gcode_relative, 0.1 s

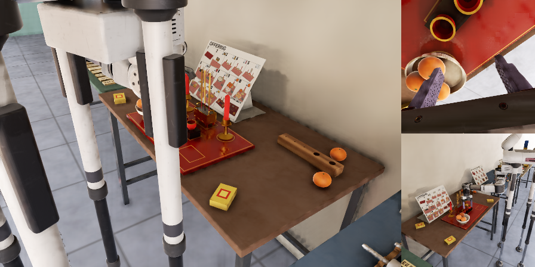R 548 281 136, -14 18 -97, -78 -63 -1, 78. Base. Camera -249 -523 631, 68 53 -50, 62 -79 1

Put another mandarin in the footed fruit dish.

G91 G1 X-3.4 Y-23.4 Z-0.9 A-0.3 B-0.2 C-0.5 S78.2
